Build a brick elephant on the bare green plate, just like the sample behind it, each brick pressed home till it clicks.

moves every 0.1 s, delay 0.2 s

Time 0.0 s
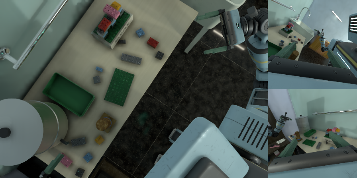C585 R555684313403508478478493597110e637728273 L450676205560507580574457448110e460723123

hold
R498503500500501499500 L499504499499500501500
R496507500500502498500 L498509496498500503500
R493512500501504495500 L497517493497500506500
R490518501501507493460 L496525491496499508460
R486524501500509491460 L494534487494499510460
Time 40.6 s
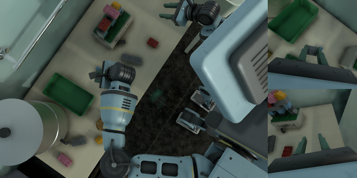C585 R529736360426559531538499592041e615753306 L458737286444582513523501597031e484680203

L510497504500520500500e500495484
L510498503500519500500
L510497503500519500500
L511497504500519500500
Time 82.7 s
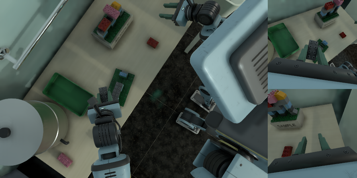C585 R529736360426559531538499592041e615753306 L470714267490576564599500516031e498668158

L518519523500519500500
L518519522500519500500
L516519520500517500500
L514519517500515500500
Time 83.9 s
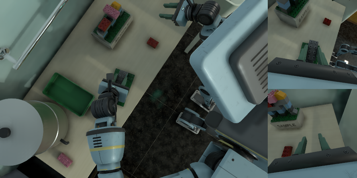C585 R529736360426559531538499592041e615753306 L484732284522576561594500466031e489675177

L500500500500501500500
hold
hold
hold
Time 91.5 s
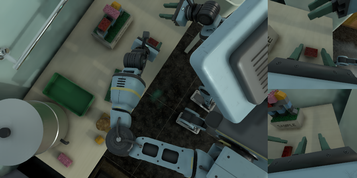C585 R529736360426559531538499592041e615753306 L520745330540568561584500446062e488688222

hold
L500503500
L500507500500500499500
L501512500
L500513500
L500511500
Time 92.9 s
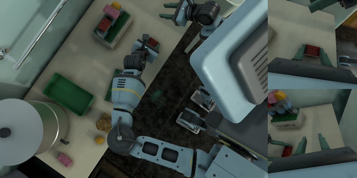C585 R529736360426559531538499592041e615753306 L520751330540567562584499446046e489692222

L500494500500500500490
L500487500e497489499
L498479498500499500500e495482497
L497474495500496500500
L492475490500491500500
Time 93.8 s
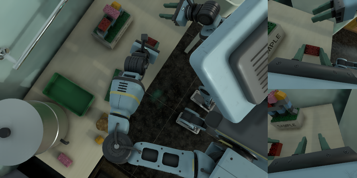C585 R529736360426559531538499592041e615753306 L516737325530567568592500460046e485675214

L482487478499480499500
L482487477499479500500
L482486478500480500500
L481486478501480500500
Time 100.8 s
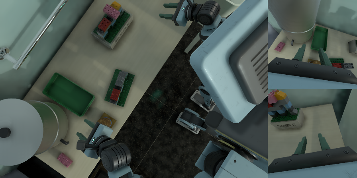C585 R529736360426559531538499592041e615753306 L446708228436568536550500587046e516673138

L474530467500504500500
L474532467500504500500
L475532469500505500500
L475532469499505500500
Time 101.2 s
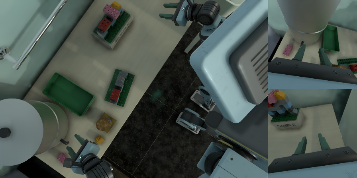C585 R529736360426559531538499592041e615753306 L433722212440568541556500583046e520673135

L476532470499504500500
L479530473500504500500
L482527477500503500500
L486521483500503501500
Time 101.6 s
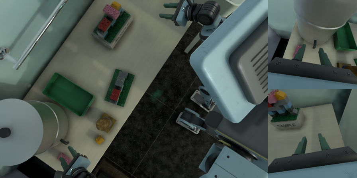C585 R529736360426559531538499592041e615753306 L424734201442569544561500579046e518674137

L490517487
L494512492
L497508496
L499505498
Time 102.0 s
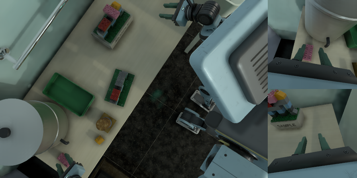C585 R529736360426559531538499592041e615753306 L419743193443568546563500577046e515676139

L500503500500501500500
hold
hold
L500500500
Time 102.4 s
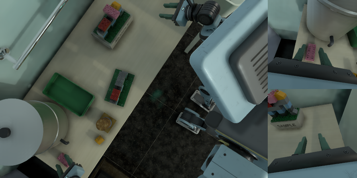C585 R529736360426559531538499592041e615753306 L418745193444568547564500577046e514676140

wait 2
L499503500
L499507500
L499511500
L500512499
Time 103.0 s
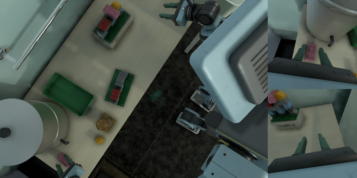C585 R529736360426559531538499592041e615753306 L418746193444568547564500577046e514677140

L500510499
L500507500500499500500
hold
hold
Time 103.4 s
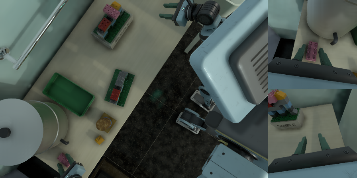C585 R529736360426559531538499592041e615753306 L418751193443568546564500577046e513678141

hold
L500500500500500500460
L500500500500500500460
L500500500500500500460
L500500500500500500469
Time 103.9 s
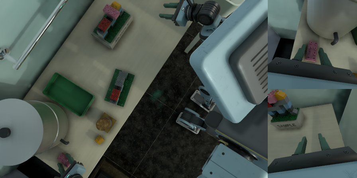C585 R529736360426559531538499592041e615753306 L418751193443568546563500577031e513678141

L500499500
L500494500
L500487500
L501479501
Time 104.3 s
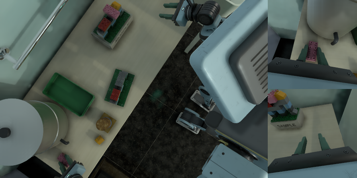C585 R529736360426559531538499592041e615753306 L418751193443568546563500577030e513678141

L504473504
L510470513500499500500
L516469522500497500500
L520467528500496500500
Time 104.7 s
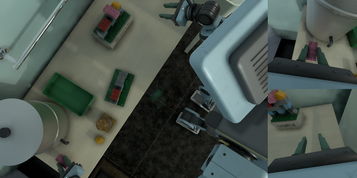C585 R529736360426559531538499592041e615753306 L420739195443568546563500578030e516675138

L522466531500496500500
L523467532500496500500
L524468533500496500500
L524469533500496499500
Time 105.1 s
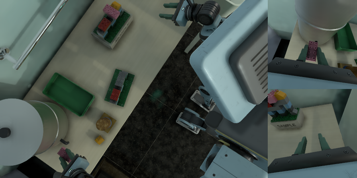C585 R529736360426559531538499592041e615753306 L429725208440568542558501581030e519673136

L524469534501496499500
L524470534501496500500
L525473535500496500500
L527478537500496500500
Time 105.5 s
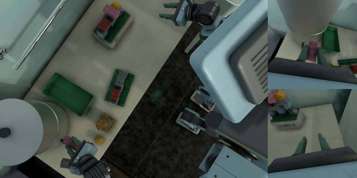C585 R529736360426559531538499592041e615753306 L438713221438568539554500584030e517672138

L528484539500496500500
L529491540500495500500e473499526
L530497542500495500500e470498533
L530505542500495500500e469500538
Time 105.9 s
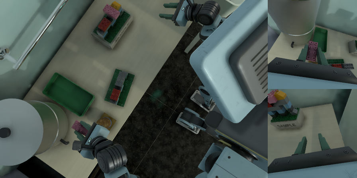C585 R529736360426559531538499592041e615753306 L450704237436568535549500587030e507673146

L529512540500496499500
L528516539500496499500
L527522537500496500500
L526526536500496500500
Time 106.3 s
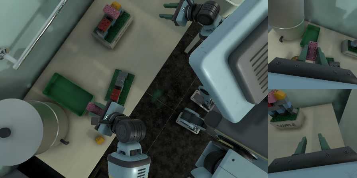C585 R529736360426559531538499592041e614754307 L462707255434568531542500591030e494674163

L525526535500496500500
L522525531500496500500
L519523526500497500500e493513541
L515519520500498500500
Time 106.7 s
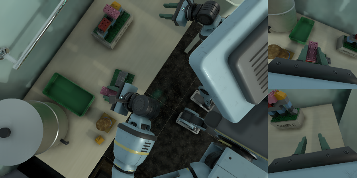C585 R529736360426559531538499592041e614754307 L473718270432568527537500593030e487681184

L511515515500498500500
L507512509
L504507505
L502504502
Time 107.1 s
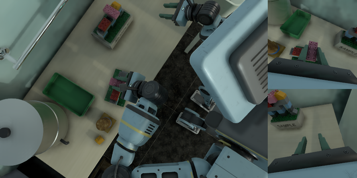C585 R529736360426559531538499592041e615753306 L479726279431568524533500594030e486685195

L501502501
hold
hold
hold
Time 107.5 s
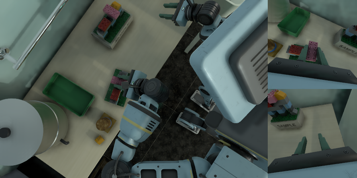C585 R529736360426559531538499592041e615753306 L480727279431568524533500594030e486686196

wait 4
L499503500500499500500
L499506500
L500506500
L500504500
L500505500
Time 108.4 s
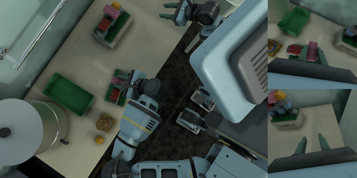C585 R529736360426559531538499592041e615753306 L480729279431568523532500595030e486687196

L500507499500500499500
L500510499
L501511499499500498500
L500510499
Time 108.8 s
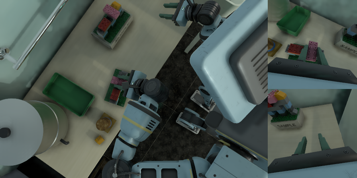C585 R529736360426559531538499592041e615753306 L480730279431568524532500595030e486688196

L500510499
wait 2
L500506499499500498500
L500502500500500499510
L500501500
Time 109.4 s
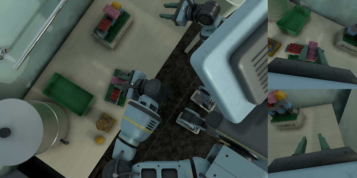C585 R529736360426559531538499592041e615753306 L480730279430568524532500595030e486688196

hold
hold
L500498500
L499493500
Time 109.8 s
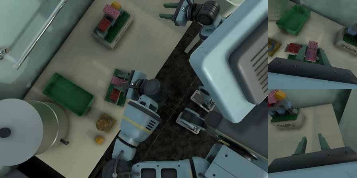C585 R529736360426559531538499592041e615753306 L480730279431568524532500595040e486688196

L499487499e499490501
L498481494500501500500
L496477486499503500505
L491474475499505500500
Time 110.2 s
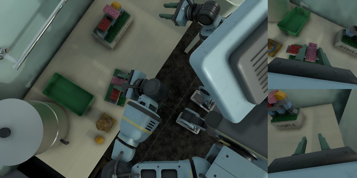C585 R529736360426559531538499592041e615753306 L479725279431568524533500594040e486685195

L488474467500507499500
L486474461500509499500
L484474457500510499500
L483477455499511499500
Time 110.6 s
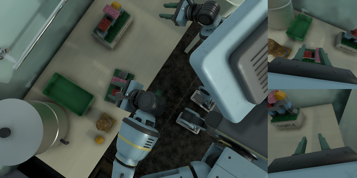C585 R529736360426559531538499592041e615753306 L474713263435569532544500590045e490678174

L483482454499511499500
L483491452499511499500
L482499450499511499500
L482505449499511499500
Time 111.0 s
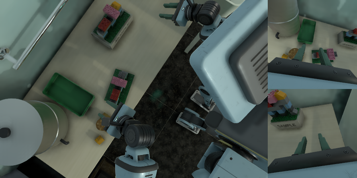C585 R529736360426559531538499592041e615753306 L468706245441570540556500583045e507673147

L482509451500511500500e547496464
L485522459500510500500e537499475
L488536468499507500500e523500487
L492547479499505500500e511501493
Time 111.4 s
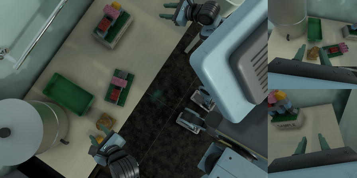C585 R529736360426559531538499592041e615753306 L461711225449571548568499573045e527671131

L495552486499503499500
L496547490500502500500
L497542492500502500500
L498534494
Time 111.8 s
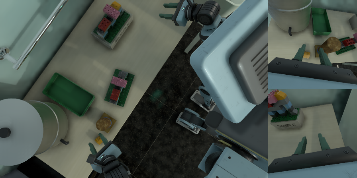C585 R529736360426559531538499592041e615753306 L458734217452572551573500569045e529672130

L499526496499501500500
L500517498
L500510499
L500505499
